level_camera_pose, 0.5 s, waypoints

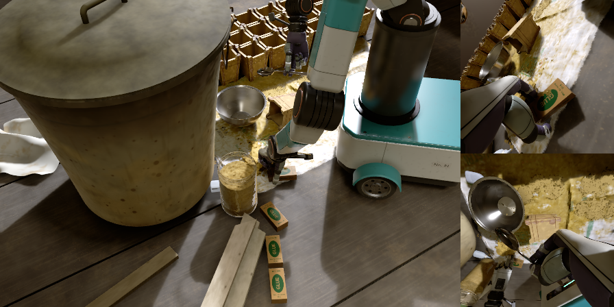R 148 978 1298, -23 30 -92, 16 95 27, 0, tips 15 41 121, 24 53 121, 7 55 123, -8 29 64, -17 31 56. L 87 1181 1027, -13 98 -15, 8 -14 -99, 53, tips 15 -13 122, 23 -82 123, 6 -82 123, -9 -31 79, -19 -32 71. Camera 1204, -3 72 69, 100 4 0
R537745574477530408516595527000t500500500i500500500m500500500r500500500l500500500 L522795507487598485508486401053t500500500i500500500m500500500r500500500l500500500

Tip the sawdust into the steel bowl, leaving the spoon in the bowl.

Rt501511495i497493497m499496498r500500499l501500501 L522795507487598485508486401039t500490500i500507500m500506500l501500500
